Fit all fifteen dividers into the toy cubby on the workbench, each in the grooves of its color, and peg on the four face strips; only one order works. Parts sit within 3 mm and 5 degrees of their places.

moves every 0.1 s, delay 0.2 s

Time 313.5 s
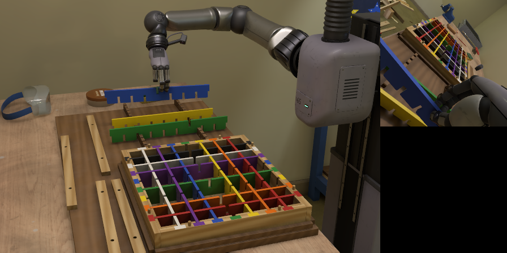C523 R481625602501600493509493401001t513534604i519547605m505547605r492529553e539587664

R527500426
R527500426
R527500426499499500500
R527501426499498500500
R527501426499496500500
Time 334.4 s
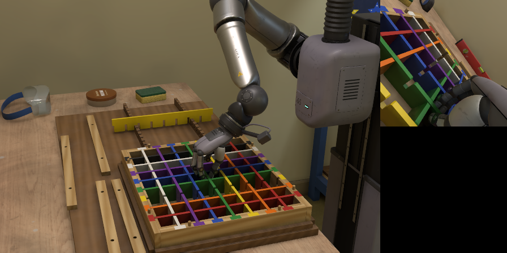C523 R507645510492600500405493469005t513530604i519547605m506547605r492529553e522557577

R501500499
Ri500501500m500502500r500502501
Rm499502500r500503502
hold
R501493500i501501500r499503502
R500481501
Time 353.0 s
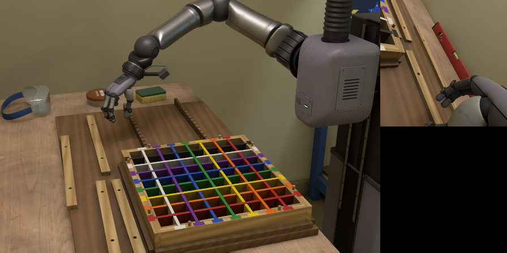C523 R446634576496600496418494444032t512517604i520562605m506562605r492534556e518570637

R476506498502519498500
R488506498501510499500
hold
hold
hold
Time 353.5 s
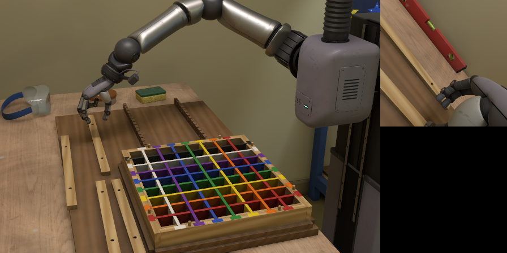C523 R434636576500600499404500472032t512517604i520562605m506562605r492534556e513569625

hold
R501499499
hold
R501498499
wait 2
R501508499e498505501
R501517500e496508499
R501525500e494511498
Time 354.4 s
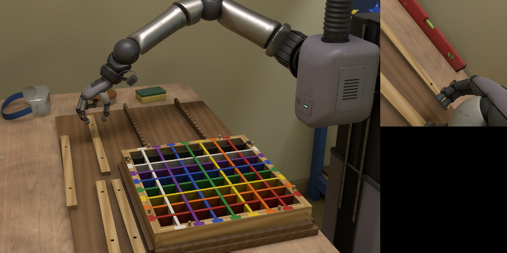C523 R433637576500600499404500473032t512517604i520562605m506562605r492534556e513569625

R500527501e494510496
R500527500e494510495
R501525500e495509495
R501522500e495509495
R501516499e496508497
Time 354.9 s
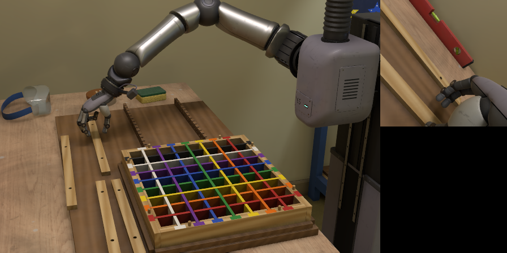C523 R433648576500600500404500473032t512517604i520562605m506562605r492534556e510573624

R501510500
hold
hold
hold
Rt501503500i500497500m500496500
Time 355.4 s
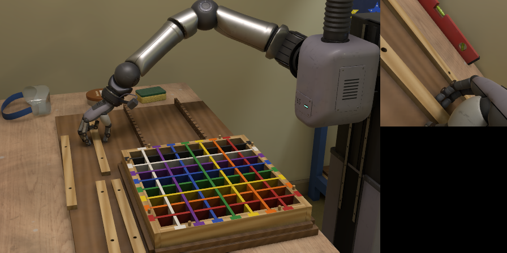C523 R433653576500600499404500473032t512517604i520562605m506562605r492534556e509575623

Ri500496500m500495500
Rt500503500i500496500
Rt500503500i500496500m500495500
Ri500496500m500495500
Rt500503500i500496500m500495500
Ri500496500m500495500
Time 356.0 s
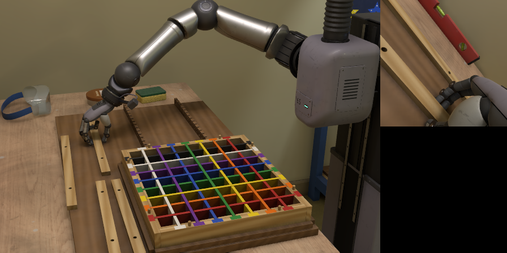C523 R433653576500600499404500473022t513521604i520556605m506555605r492534556e509575623

Rt500498500i500496500m500501500
Ri500495500
Rt500505500i499499500m499497499
Rt501515497i499497499m499492498r500500498
Rt502522494i498494497m499489496
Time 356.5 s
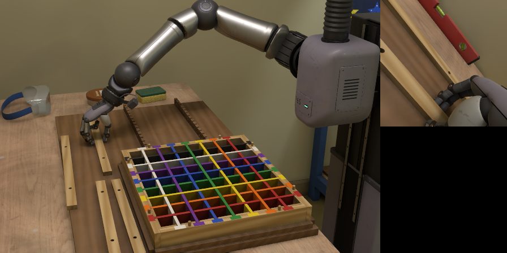C523 R433653576500600499404500473021t512519604i520552606m505554605r492534556e509575623

Ri499492497r500500497
Rt502520494i499490497m500489496
Rr500500498
Rr500500498
Rt502520493m499489495r500500498
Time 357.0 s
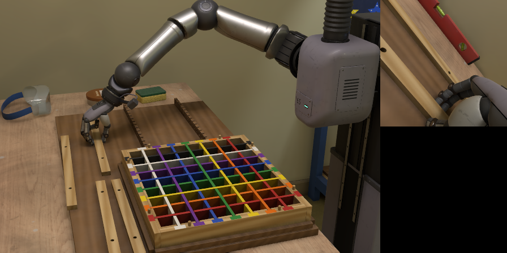C523 R433652576500600499404500473017t513523604i521552605m506552606r492534552e509575623

hold
Rr500500498
Rr500498500
hold
Rr500498501
Rr500498501
Rr500498502
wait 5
R501488499
R501476499
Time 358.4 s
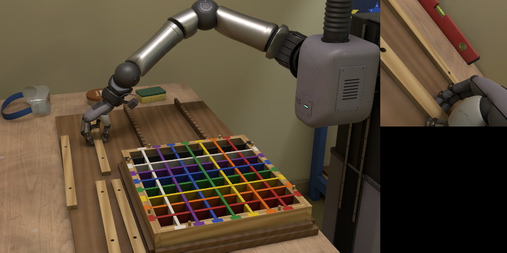C523 R433653576500600499404500473017t513523604i521552605m505552606r492530552e509575623

R501462499
R503456498
R512457494500498500500
R524463488500495500500e513481512
R541475479501491500500e516481514
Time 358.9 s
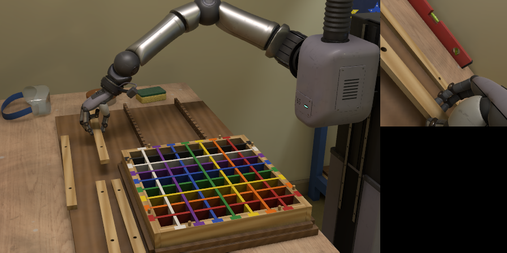C523 R433641576500600499404500473017t513523604i521552605m505552606r492530552e513569625

R554486473500489500500
R563494468500488500500
R567497466500489500500
R568498466500490500500e513480500
R568499466500492499500e511482496
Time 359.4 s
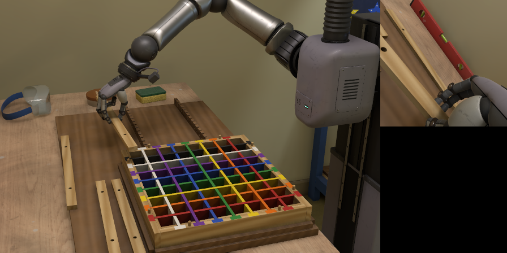C523 R452633566500600500408500460017t513523604i521552605m505552606r492530552e519560629

R567499466500494499500e509483491
R567499466500496499500e508483485
R567499466e507483480
R567499466
R567499466
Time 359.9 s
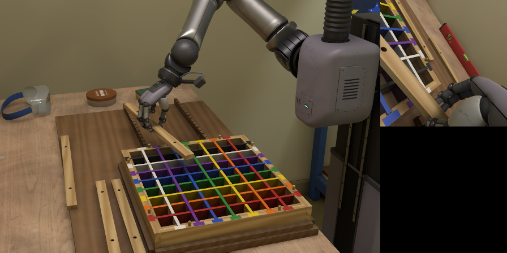C523 R480632551500600500413500451017t513523604i521552605m505552606r492530552e524553625

R567498466500501500500
R567499466500503500500
R567499466500505499500
R566499466500508499500e514486445
R566499466500510499500e518488442
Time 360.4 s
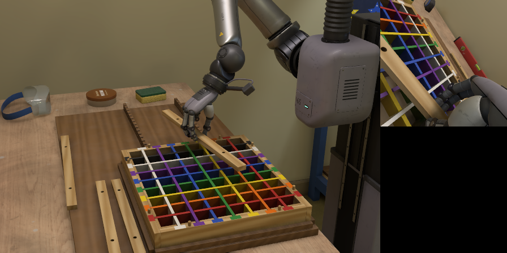C523 R508632537500600500412500452017t513523604i521552605m505552606r492530552e527544608

R565500467500511500500e522491440
R561501469500512500500
R548506476499510500500
R534510484499507499500
R518509492
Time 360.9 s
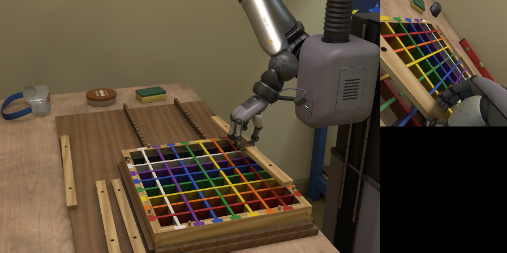C523 R535632522500600500406500466017t513523604i521552605m505552606r492530552e536541583

R507505497500502499500
R502501499
R500499499500500500500
hold
hold
